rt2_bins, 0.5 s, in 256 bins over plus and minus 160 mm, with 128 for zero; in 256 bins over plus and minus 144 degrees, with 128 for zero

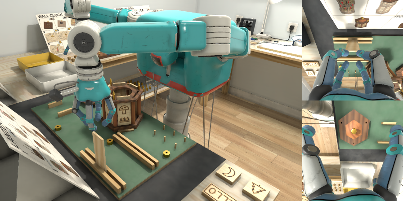R 364 -241 207, -1 0 -100, 72 -69 -1, 126, tips 0 -94 108, 94 0 109, 0 92 111, -94 0 109. L 594 207 188, 0 1 -100, 71 -70 -1, 30, tips 0 22 123, 22 0 123, 0 -22 123, -21 0 124. Base. Camera 836 662 524, -61 -63 -48, -73 68 2

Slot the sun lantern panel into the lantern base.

0 128 128 128 128 128 128 0 128 128 128 128 128 128 128 128 128 128 128 128 127 129 98 128 128 128 193 128 128 128 128 128 128 128 128 128 128 128 128 128 128 128
